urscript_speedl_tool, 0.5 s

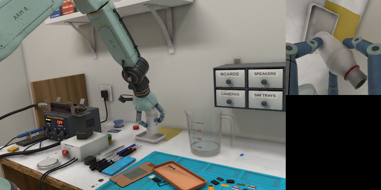R 7 278 971, 15 84 52, 70 -46 55, 45, tips 0 -30 146, 24 14 145, -30 16 146. Camera 1147, -2 18 98, 100 9 0

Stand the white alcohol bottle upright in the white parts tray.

speedl(in_tool([-0.007, -0.010, 0.018, 0.02, -0.04, -0.02]), a=5)
rq_move(200)
set_thumb([0.000, 0.000, 0.000])
set_index([0.000, 0.000, 0.000])
set_middle([0.000, 0.000, 0.000])
